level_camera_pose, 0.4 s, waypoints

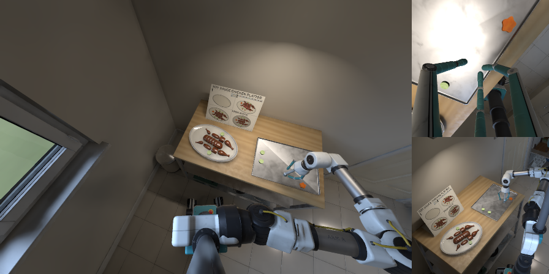R 540 952 241, 0 100 0, -30 0 -95, 30, tips 0 -43 200, 9 6 200, -9 6 200. Base. Camera 1036, -1 87 49, 100 1 0
R635738310500600500470500405030t500500500i500500500m500500500 B500500500

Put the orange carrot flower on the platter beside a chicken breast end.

R664741297500600500466500406030
